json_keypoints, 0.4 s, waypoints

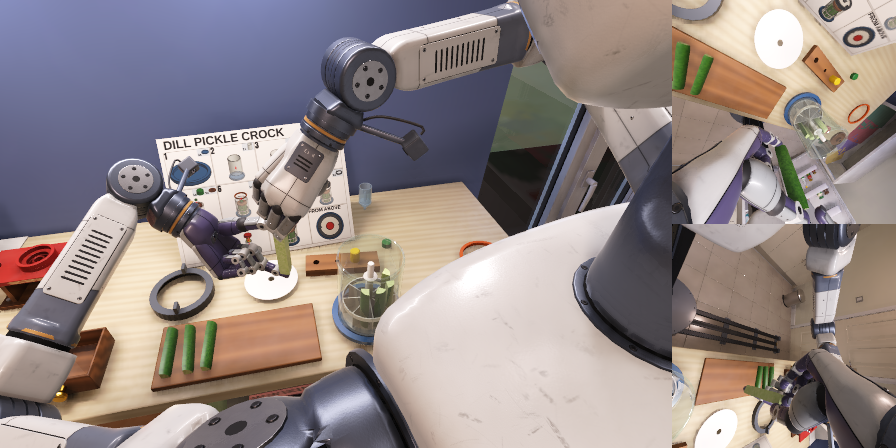R 406 115 293, 44 16 -88, -62 76 -18, 12, tips 15 27 124, 15 66 126, 6 44 74, -10 40 66, -21 39 59. L 425 133 233, -53 -85 0, 0 0 100, 67, tips 15 9 124, 16 -101 125, 6 -45 62, -10 -42 56, -22 -42 50. Base. Camera 2 203 621, 72 -29 -63, -39 -92 -2
{"right": {"points": [352.7, 96.5, 398.6, 416.2, 103.1, 295.7, 396.0, 127.8, 289.9], "thumb": [15.1, 27.1, 124.4], "index": [15.2, 65.6, 125.5], "middle": [6.3, 43.6, 74.2], "ring": [-10.0, 39.8, 65.9], "little": [-21.1, 39.0, 59.5]}, "left": {"points": [489.1, 234.1, 233.1, 424.8, 132.8, 276.3, 425.2, 132.7, 189.5], "thumb": [14.9, 8.6, 124.0], "index": [15.5, -101.1, 125.1], "middle": [6.3, -45.2, 62.4], "ring": [-10.0, -42.4, 55.9], "little": [-21.9, -42.4, 50.4]}, "base": [0.0, 0.0, 0.000]}

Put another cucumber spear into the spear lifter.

{"right": {"points": [362.1, 101.6, 385.7, 425.9, 108.2, 283.0, 405.5, 133.1, 277.1], "thumb": [15.3, 27.0, 124.4], "index": [15.0, 66.0, 125.5], "middle": [6.2, 43.5, 74.2], "ring": [-10.1, 39.8, 65.8], "little": [-21.2, 39.5, 59.1]}, "left": {"points": [489.7, 233.9, 233.8, 424.6, 132.8, 268.9, 425.3, 132.9, 197.1], "thumb": [15.0, -4.7, 126.5], "index": [14.9, -87.0, 127.6], "middle": [6.3, -44.4, 63.1], "ring": [-10.0, -43.4, 55.9], "little": [-21.5, -41.9, 51.2]}, "base": [-0.1, -0.8, -0.001]}
